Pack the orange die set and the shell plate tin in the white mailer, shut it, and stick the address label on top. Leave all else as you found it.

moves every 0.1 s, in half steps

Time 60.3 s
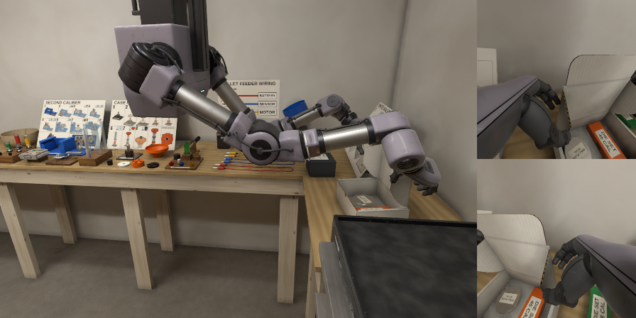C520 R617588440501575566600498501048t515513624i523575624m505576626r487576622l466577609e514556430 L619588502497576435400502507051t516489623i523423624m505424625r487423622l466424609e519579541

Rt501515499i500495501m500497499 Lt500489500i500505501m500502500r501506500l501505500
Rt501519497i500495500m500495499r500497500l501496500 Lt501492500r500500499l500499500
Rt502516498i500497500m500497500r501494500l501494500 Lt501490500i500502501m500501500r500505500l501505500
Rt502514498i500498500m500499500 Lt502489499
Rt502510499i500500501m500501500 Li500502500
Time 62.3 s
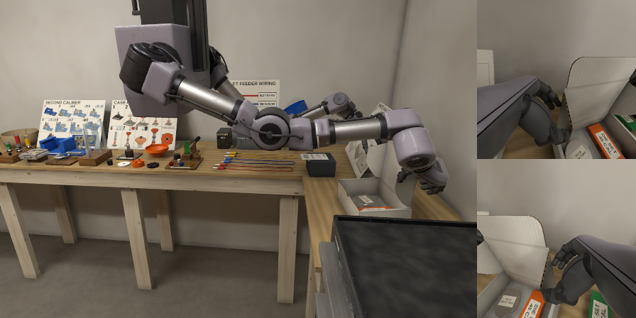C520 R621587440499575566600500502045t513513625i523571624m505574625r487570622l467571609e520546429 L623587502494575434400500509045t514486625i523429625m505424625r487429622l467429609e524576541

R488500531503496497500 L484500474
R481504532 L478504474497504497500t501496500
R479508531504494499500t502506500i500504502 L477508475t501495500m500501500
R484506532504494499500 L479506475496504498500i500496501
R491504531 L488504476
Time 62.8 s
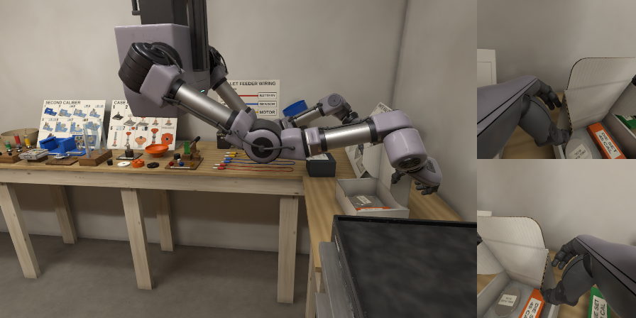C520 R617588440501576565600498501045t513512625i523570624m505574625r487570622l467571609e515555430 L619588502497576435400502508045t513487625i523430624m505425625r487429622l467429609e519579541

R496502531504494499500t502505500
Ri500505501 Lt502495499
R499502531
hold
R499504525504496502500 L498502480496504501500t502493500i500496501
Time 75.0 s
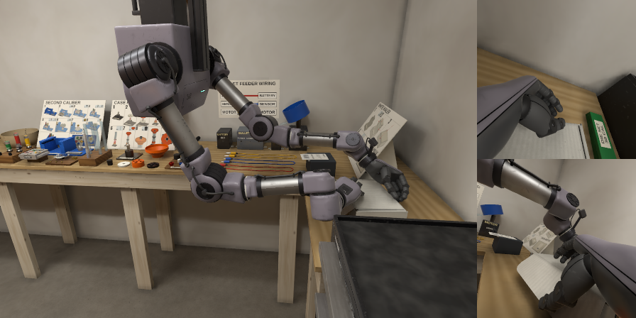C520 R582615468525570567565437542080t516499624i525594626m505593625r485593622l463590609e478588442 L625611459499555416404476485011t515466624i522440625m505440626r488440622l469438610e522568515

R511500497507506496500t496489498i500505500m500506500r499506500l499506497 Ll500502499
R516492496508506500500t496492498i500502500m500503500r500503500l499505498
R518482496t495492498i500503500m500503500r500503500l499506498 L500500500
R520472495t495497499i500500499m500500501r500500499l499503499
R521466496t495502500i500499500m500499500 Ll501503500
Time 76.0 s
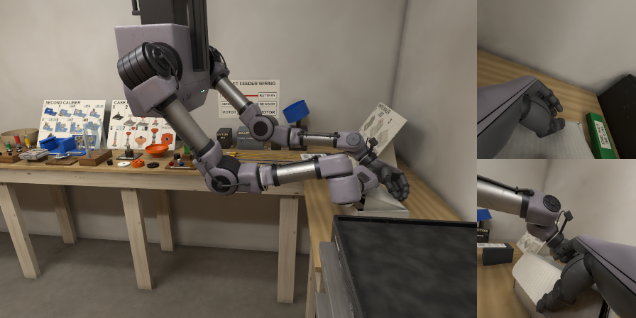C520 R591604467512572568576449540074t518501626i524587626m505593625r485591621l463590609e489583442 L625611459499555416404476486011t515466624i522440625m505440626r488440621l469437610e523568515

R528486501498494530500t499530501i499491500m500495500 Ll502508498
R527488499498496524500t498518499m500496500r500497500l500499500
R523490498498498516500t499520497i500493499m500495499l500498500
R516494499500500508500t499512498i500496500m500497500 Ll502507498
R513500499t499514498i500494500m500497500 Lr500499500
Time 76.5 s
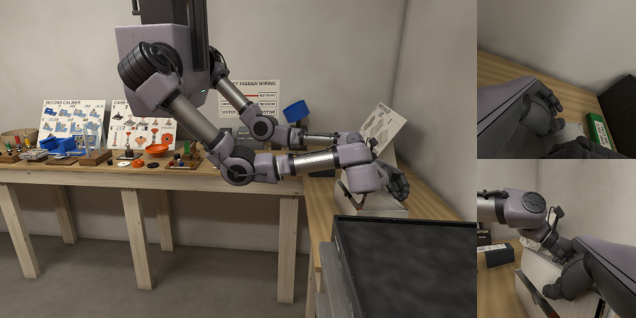C520 R596602466498574568583463543051t518518626i524580626m505587625r486588621l464584610e499575440 L625611459499555416404476486011t515466624i522440625m505440626r488441621l469438609e523568515

R511502497t499511498i499489499m500492500r500499500 Ll502508498
R507506496499500496500t499512497i499488498m500487499r500495500l500500499
R500510497497500491500t499506498i500494499m500494500r500497500l499503499
R493516496497500489500t501500500i500502500m500503500r500501500l500501500
R489518497499500487500t501500501i500504501r500502500l500501500
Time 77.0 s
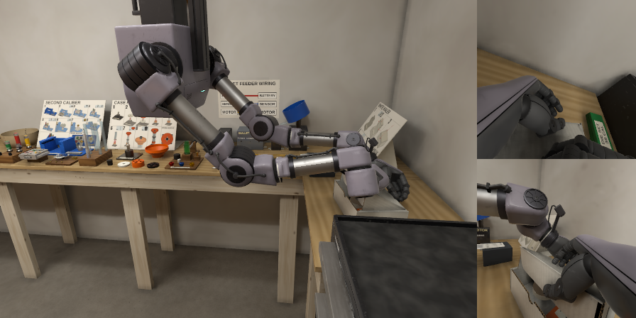C520 R596604466504574567579457543047t518518625i523577626m505583625r486586621l464583611e499575440 L625611459499555416404476486011t515466624i522440625m505440626r488440621l469439609e523568515

R486518497499500484500t500500501m500504500r500502500
R484514498499500484500i500502500m500503500r500501500l500501500
R484512498t498501500i500501500r500502500
R482508498500500497500t498502500i500499500m500499500r500499500l500499500
R479508498500500503500t497503500 Ll501505499
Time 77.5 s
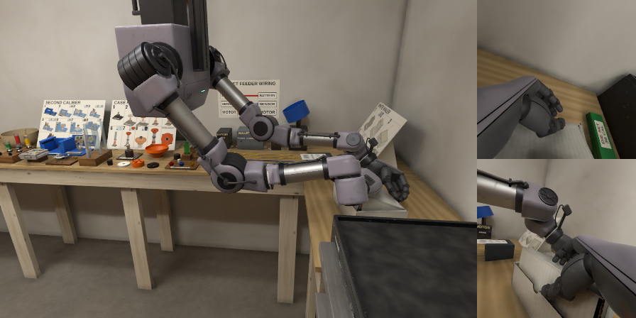C520 R592607466510574567576451543052t519517626i524581626m505586625r486588621l465583611e493580440 L625611459499555416404476486011t515466624i522440625m505440626r488440621l470442609e523568515

R479508498501500507500t495504498i500500499m500500501r500497500l499502499
R479508498500500508500t497511497i500498499m500499500r500499500l499506498 Ll500502500
R480512499500500508500t499510497i500498499m500499500r500499500 Ll500501500
R483516502t500503499 Ll500500501
R484518501i500498500m500498500
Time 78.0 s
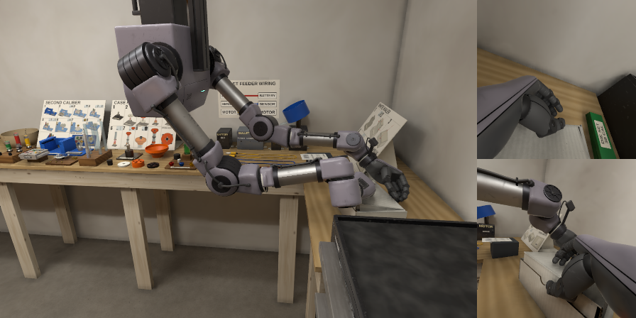C520 R587610465506574567578455543041t516526623i523578625m505585625r486588621l464586610e489582441 L625611459499555416404476485011t515466624i522440625m505440626r488440621l470443609e523568515

R487518501i500498500
R489516500 Ll500498500
R490512501t500492501m500493500r501489500l501496500 Ll499497500
Rr501487500l502489499
Rr501486500l502490498 Ll499498500
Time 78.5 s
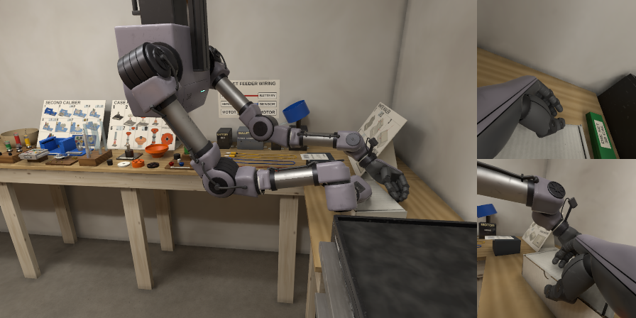C520 R585612465507574567578454543044t515518624i523576625m505578625r486579622l465579611e487584441 L625611459499555416404476485011t515466624i522440625m505440626r488440621l469440609e522568515

Rr501490500
R500500500500500500500l500498497 Ll500499500
R497504500l500501500
R494508500500500503500l500502501
R494508500
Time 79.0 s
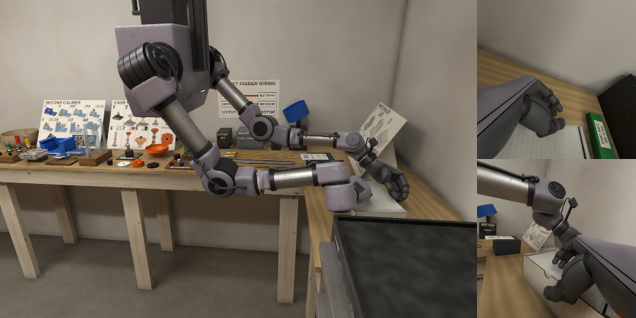C520 R585613465506574567578454543045t515517624i523576625m505577625r487575622l466577609e486584441 L625611459499555416404476485011t515466624i522440625m505440626r488440621l469439609e522568515

Rr500497499l500501501
hold
Rr500497499
hold
R497500500 L501498501
R494494497 L504494502
R490478493r500497500 L505480506
R489460486t500499500i500501500m500501500r500503500l500501500 L508466512l500499500
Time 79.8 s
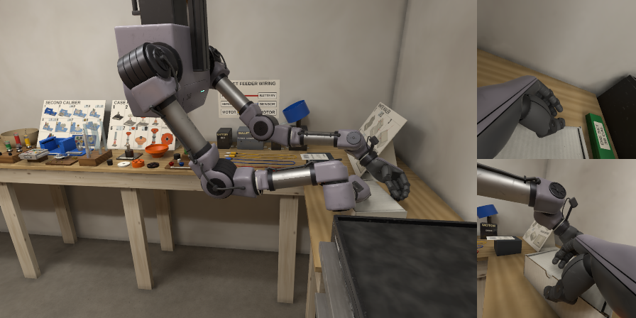C520 R583611465506574567578455543045t515517624i523576625m505577625r487573621l466577609e485585441 L626609459499555416404476485011t515466624i522440625m505440626r488440621l469439609e523568515

R487450474496504498500t500498500i500502500m500502500r499506501l500502500 L514454523501498499500
R483444458490510498500t500499500i500501500m500501500r500504500l500501500 L517442536500496497500t500501500i500499500m500499499
R478448444485518495500t500496500i500504500m500503500r500505500l499503500 L521440552502490493500
R474454431479526492500t500499500i500501500m500501500r500501500l500501500 L528442564503484489500m500499500r500499500
R467462421475534491500t500496500i500504500m500503500r500504500l499503500 L532448577502478484500i500499500l500499500
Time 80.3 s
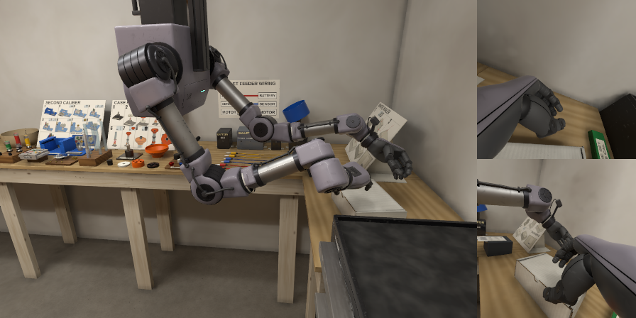C520 R578597451517581556582457537051t515514624i523580625m505580625r486579621l465580609e477589439 L631594471508556417404481477013t515467624i522440625m505439625r488439621l469438609e523570519

R461468415475542488500t500499500i500500501m500501500r500501500l500501500 L537454589503474480500t500501500i500499500m500499500r500499500
R453470418476546487500t500496500i500504500m500504500r500504500l499503500 L533458596505472479500
R447468421478546485500t499500500i500500501m500501500r500501500l500501500 L527460598506472478500i500499500m500499500r500499500l500499500
R440468422481548482500t500497500i500503500m500503500r500504500l499503500 L520460600506474478500t500501500
R433466423484548480500t500494500i501506500m500506500r499506500l499506500 L513460601506474478500i500499500m500499500r500499500l500499500
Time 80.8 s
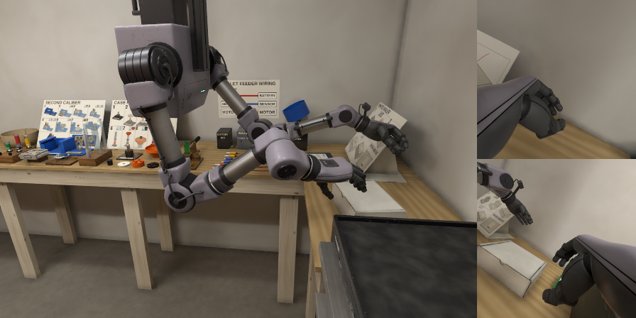C520 R566588427546585524586450509056t515511624i524582626m505583625r486583621l464583609e457595440 L641581498539555426411501454015t515468624i522438625m505438625r488438621l469437609e520576528

R429464424484546477500t500491500i501508500m500508500r499508500l499505500 L504460601508476476500t500502500i500499500m500499500r500499500l500499500
R426462422482546475500i501506500 L497460605511476476500t500501500
R434464430482540478500l500502499 L487464603512478478500t500502500i500498500m500498500r500498500l500498500
R445464439481532480500 L479466603512480478500i500499500m500499500l500499500
R462472456485522484500 L470470600513480479500t501502500i500498500m500498500r500498500l500498500
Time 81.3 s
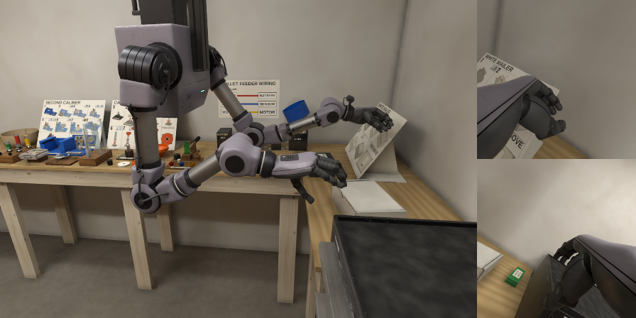C520 R549577407566574491573433488073t515503625i524590626m505590625r485591621l463587610e434595441 L639570527565550442426524438019t514470624i522436625m505436625r488436621l468435609e514583542

R474480470488514490500 L462472599518482481500
R488490484492508494500 L449478595522484482500t500502500i500498500m500498500r500498500l500498500
R497496494 L439484593525486482500t500501500i500499500m500499500r500499500
L431492587527488485500t500503500i500497500m500497500r500497500l499497500
L426500579530490491500t500501500i500499500m500499500r500499500l500499500
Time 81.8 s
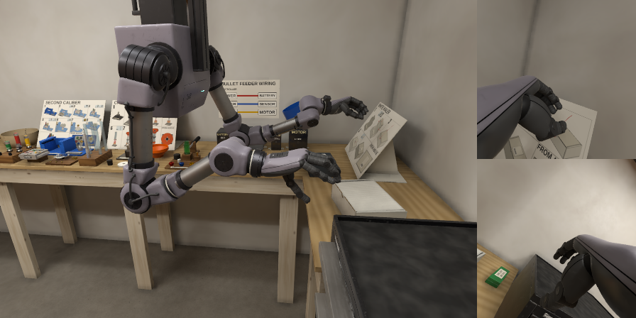C520 R545574402569570482568428487073t515503625i524590626m505590625r485591621l464587610e429595440 L625565554580548464441549436024t515472624i522434625m505434625r487434621l468433610e499589564

L417510567533492494500t500503500i500497500m500497500r500497500l499497500
R500500500 L411520560537494495500t500501500i500499500m500499500r500499500l500499500
L407530547538496500500t500504500i500496500m500496500r500496500l499497500
L406538537540498501500
L403548526541502503500
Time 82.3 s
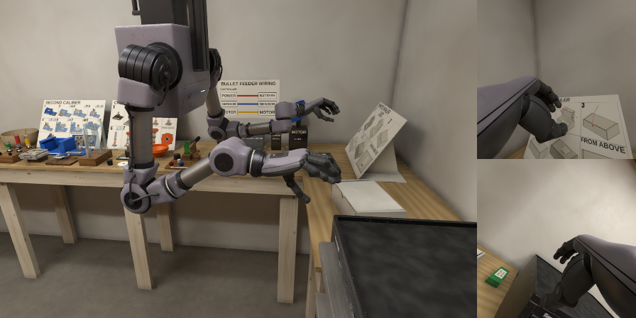C520 R545574402569570482568428487073t515503625i524590626m505590625r485591621l464587610e429595440 L603569569583554484446569452030t515476624i522430625m505430625r487430621l467430610e473585591

L403558514538504502500
L408564502534508501500
L411568493532510502500
L415570486528512501500
L417574479524516499500
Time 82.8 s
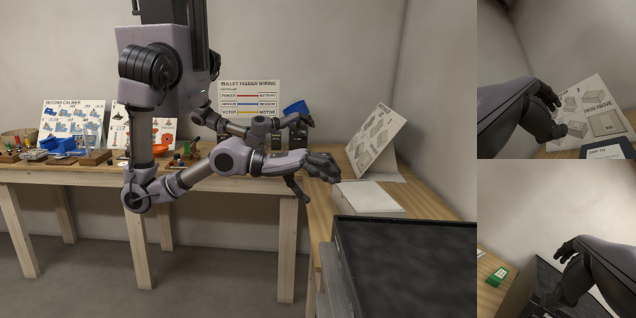C520 R545574402569570482568428487073t515503625i524590626m505590625r485591621l464587610e429595440 L575587570582557499443581484034t515477624i523429625m505429625r487429621l467429610e452571607

L427572478520518501500
L437566477517516503500
L452550482511512503500
L469536488506510503500
L486520497503506503500
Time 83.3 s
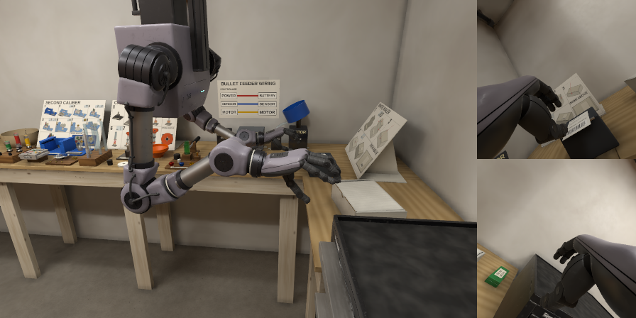C520 R545574402569570482569428487073t515503625i524590626m505590625r485591621l464587610e429595441 L560601564582558497442582501034t515477624i523429625m505429625r487429621l467429610e443567608

L496508498
hold
hold
L506510500
L511522500t500499500i500501500m500501500r500501500
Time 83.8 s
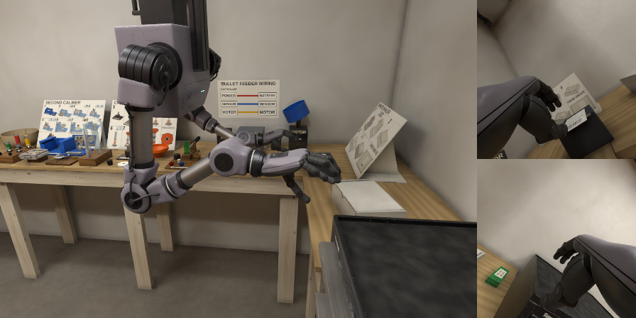C520 R545574402569570482568428487073t515503625i524590626m505590625r485591621l464587610e429595441 L559603564581559496441581503034t515477624i523429625m505429625r487429621l467429610e443567607

L520534498500502500500
L526542498t500498500m500502500l500501500
L528536498t500499500m500501500r500503500l501503500
L528526498t500495499i500502499r500504500l501504500
L526516498t500499500i500501500m500501500r500501500l500501500
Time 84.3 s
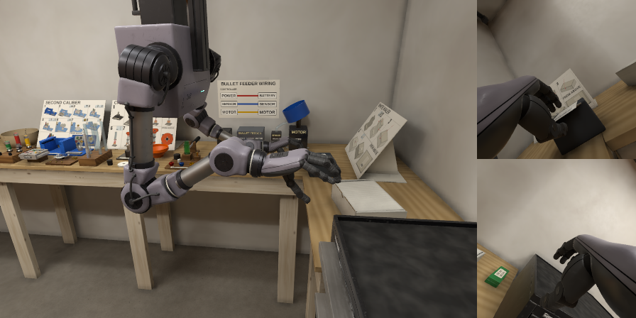C520 R545574402569570481568428487073t515503625i524590626m505590625r485591621l464587610e429595441 L565612563581558495442581504031t515476624i523430625m505431625r487431621l467431610e448574602

L524508499t500497500i500504500m500504500r500502500l500502500
L518504499t500497500i500501500m500501500
L513502499t500501500i500499500m500501500r500501500
Lt500500501i500501500m500501500r500501500
Lt500496500i500503500m500502500
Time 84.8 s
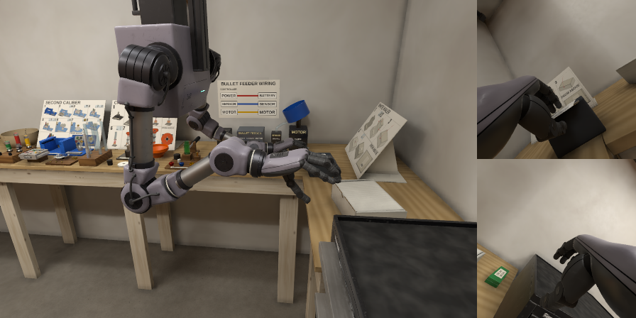C520 R545574402569570482568428487073t515503625i524590626m505590625r485591621l464587610e429595441 L570614563581559495441581504026t515473624i522432625m505433625r487433621l468433610e451577600

L500500500t500500501i500500501m500501500l500502500
Lt500498500i500502500m500504500r500504500l501505500
Lt500496500i500504500m500505500l501505500
Li499506500m500505500r500504500l501506500
Lt500495500m500505500r500504500l501506500
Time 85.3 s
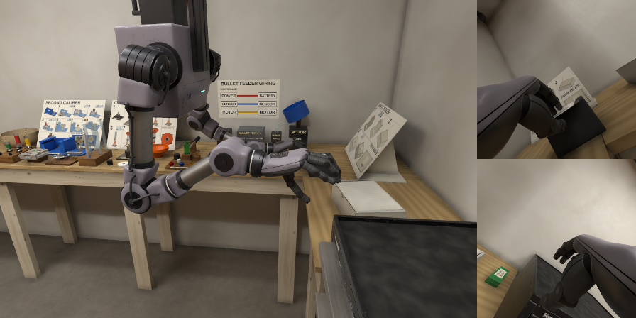C520 R545574402569570482568428487073t515503625i524590626m505590625r485591621l464587610e429595441 L570614563581559495441581504015t515468624i522437625m505439625r488438621l469439610e451577600

Lt500496500i500505500m500505500r500504500l501506500
Lt500496500i499506500m500505500r500504500l501506500
Lt500495500i499506500m500501500r500504500l501505500
Lt500495500i499506500r500504500
L500502500t500495500i500501499r500504500
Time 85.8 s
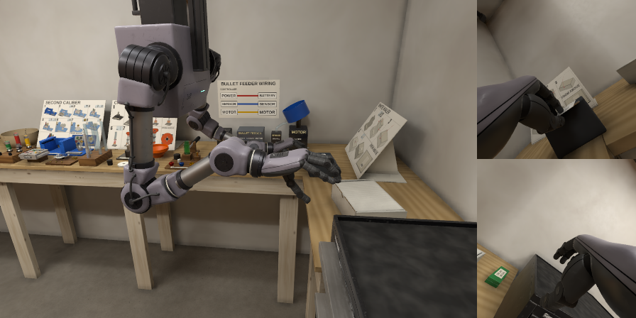C520 R545574402569570482568428487073t515503625i524590626m505590625r485591621l464587610e429595441 L570614563581559495442581504006t515462625i521443626m505441626r488444621l471447610e451577600

Li500503499m500502500r500505500l500501500
Lt501492497i499507497m500503498r500505500l500502500
Li499508498r500501499
Lt501491497i499508498m500504499r500502499l500502500
hold
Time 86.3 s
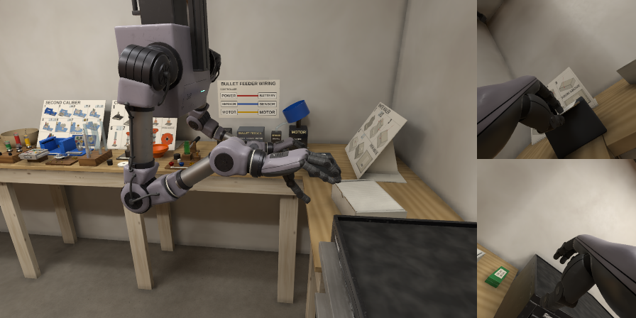C520 R545574402569570482568428487073t515503625i524590626m505590625r485591621l464587610e429595441 L570614563581558495442581504003t515461625i521444626m505443625r489446621l471449610e451577600

Lr500501500
Lt501490497
Lt501489496i499507497r500501499
L500500500t501488496i499508497m500503499r500502499
L500494500
L500484500t501488496i499510497m500504498r500501500
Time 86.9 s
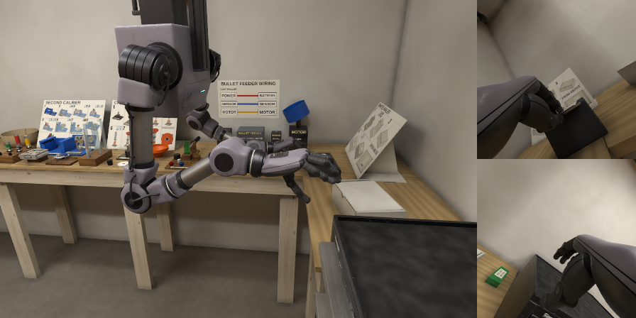C520 R545574402569570482568428487073t515503625i524590626m505590625r485591621l464587610e429595441 L570613563581558495442581504000t515458624i521445626m505444625r489447621l471450610e451576601

L500470500500500500500
L497456500500500497500t502488495i499510496m500504498r500503499
L493446501499500496500t502488495i499511496r500502499
L493438501499500493500t502487495m500505498
L494434500499500490500
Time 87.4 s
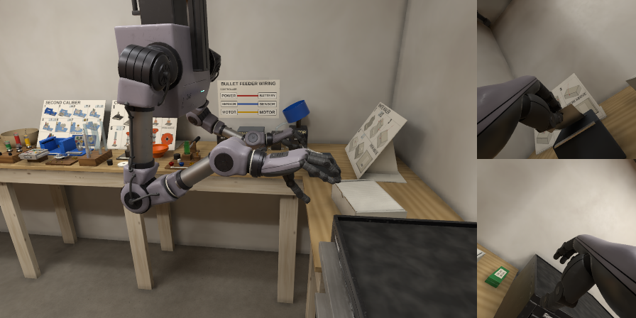C520 R545574402569570482568428487073t515503625i524590626m505590625r485591621l464587610e429595440 L569600563583556495444583504000t515457623i521447626m505445625r489449621l471450610e450571606

L494434500499500490500
L494440500500500492500
L497454500500500494500
L497470500500500494500
hold
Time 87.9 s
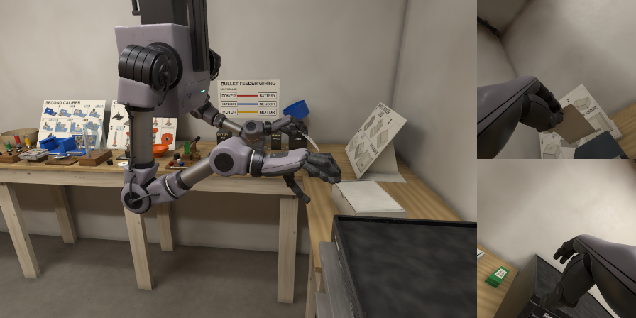C520 R545574402569570482568428487073t515503625i524590626m505590625r485591621l464587610e429595440 L568586563586550494450586504000t515457623i521447626m505445625r489449620l471450610e451565613

L500496500
hold
hold
B500500499
B500498492
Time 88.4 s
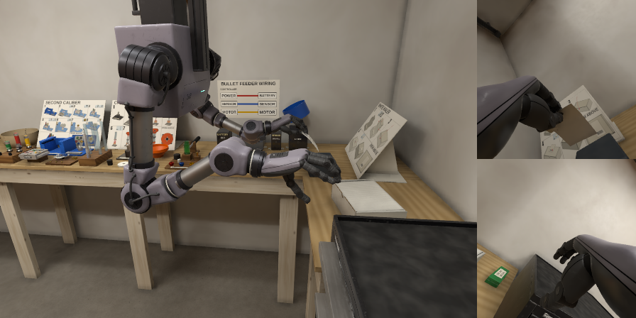C520 R545574402569570482568428487073t515503625i524590626m505590625r485591621l464587610e429595441 L568585563587550494450587504000t515457623i521447626m505445625r489449620l471450610e452565613

B499495480
B499492466
B499490452
B498487442
B498485435
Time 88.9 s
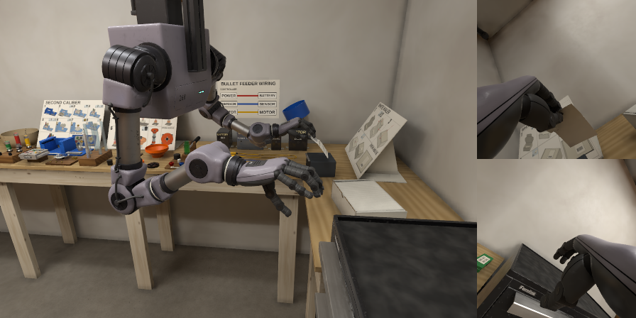C520 R532574387567570473566428478073t515503625i524590626m505590625r485591621l464587610e419595439 L574585544585550484451587510000t515457623i521447626m505445625r489449620l471450610e467565606

B498485431
B497484427
B497484428
Lt503488495 B498485434
B498487443
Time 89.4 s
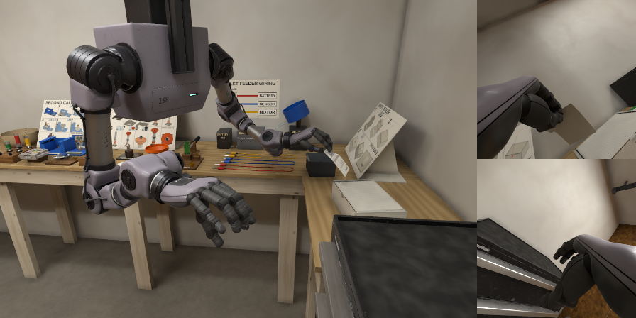C520 R495574361557570457558428462073t515503625i524590626m505590625r485591621l464587610e401595440 L578586500578550462455587522000t515457623i521447626m505445625r489449620l471450610e491565589

B498489452
B499492464
B500496478
hold
hold
